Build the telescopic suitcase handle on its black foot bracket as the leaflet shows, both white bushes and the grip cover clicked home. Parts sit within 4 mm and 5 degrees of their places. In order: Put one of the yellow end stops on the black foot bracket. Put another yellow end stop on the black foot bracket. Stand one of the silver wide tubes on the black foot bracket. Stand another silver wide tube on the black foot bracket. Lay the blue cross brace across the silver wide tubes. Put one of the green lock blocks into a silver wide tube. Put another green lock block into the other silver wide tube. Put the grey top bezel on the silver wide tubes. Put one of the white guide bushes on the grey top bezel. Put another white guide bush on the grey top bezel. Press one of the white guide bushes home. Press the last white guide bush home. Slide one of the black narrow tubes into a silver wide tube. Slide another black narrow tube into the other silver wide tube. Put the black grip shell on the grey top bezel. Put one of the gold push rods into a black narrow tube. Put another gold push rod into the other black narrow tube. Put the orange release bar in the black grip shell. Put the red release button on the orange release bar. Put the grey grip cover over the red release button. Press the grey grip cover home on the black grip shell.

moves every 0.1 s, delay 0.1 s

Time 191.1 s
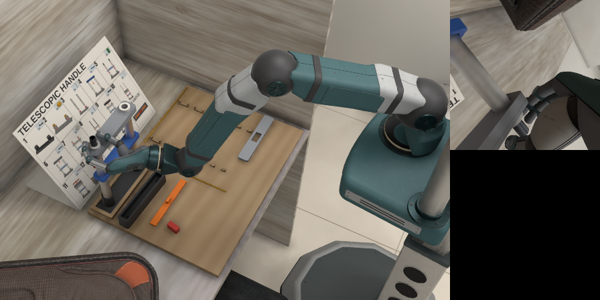C551 R423785486423475559439501420030t515524624i521569625m504569625e529719478

hold
R503499498
R506498496t500499500i500501500m500501500
R512494493500499500500
R517491491499498499500
R522493492497498498500
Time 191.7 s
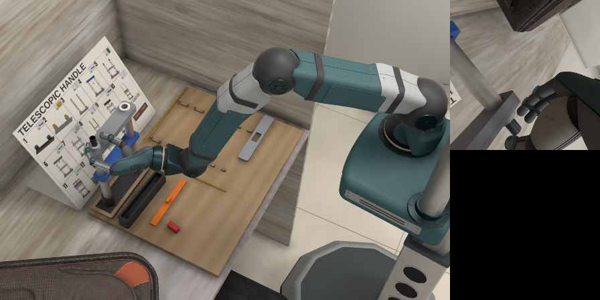C551 R426784484422476558440501420031t515524624i521570625m504570625e529716478

R523498496493498497500
R523509504489499495500
R522518511485500493500
R521524515483501492500
R520526516482502492500
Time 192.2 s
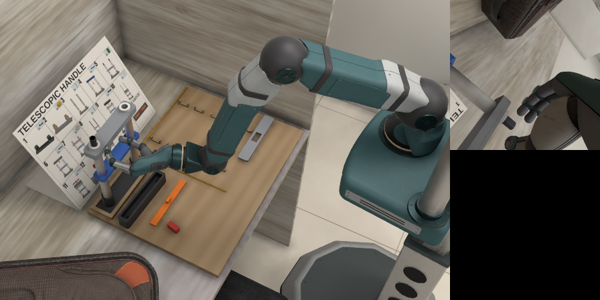C551 R438788485419493559442491419032t515523624i521570625m504570625e532709478

R521527518483503492500
R522526521483504492500
R525523526483505492500
R527521532484507491500
R529520537485509491500
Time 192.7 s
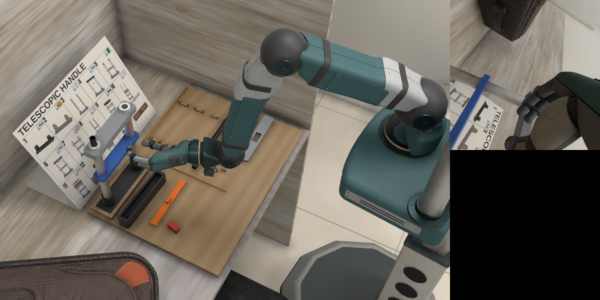C551 R450802495424523561435476428032t515523624i521570625m504570625e533708483

R530518541486510491500
R531517542486511492500
R531517542486512492500
R530517541486512493500
R529516541486513493500
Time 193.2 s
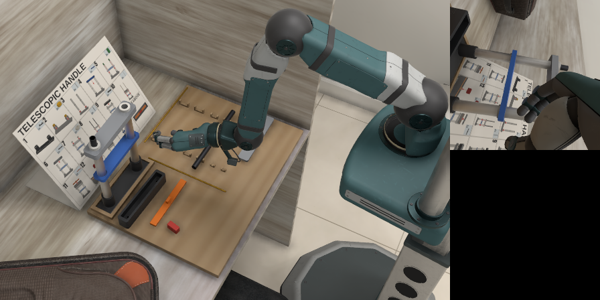C551 R466812515441549564420471448032t515523624i521570625m504570625e536705494

R529516540486513494500
R529516540486514494500
R528516539487514495500
R527516539487514495500
R526516537487514495500
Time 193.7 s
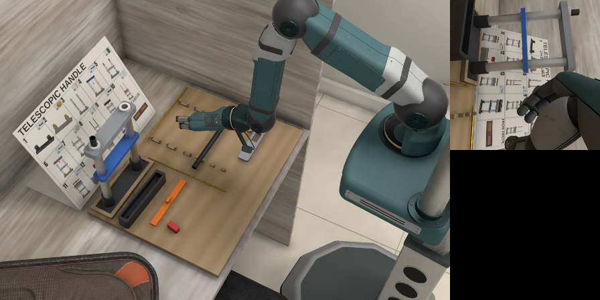C551 R481822534461569561408470476032t515523624i521570625m504570625e540704506

R525515535487514496500
R523515533487514496500
R521515530487513495500
R519515527486513494500
R517515524486513494500
